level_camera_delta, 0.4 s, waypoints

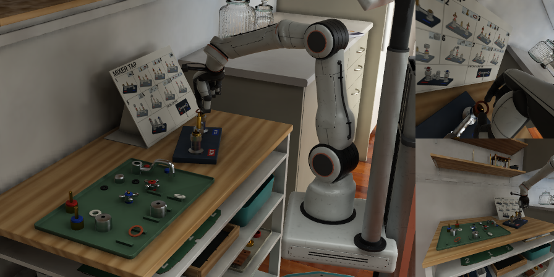R -9 752 1990, 0 100 0, -25 0 97, 16, tips 25 39 155, 24 92 157, 9 62 96, -14 59 85, -30 57 77. Base. Camera 857, 1 40 92, 100 -1 0

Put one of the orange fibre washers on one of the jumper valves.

R501500500499499514497t500503499i500498499m500500500r500500500l501500500 B500500500
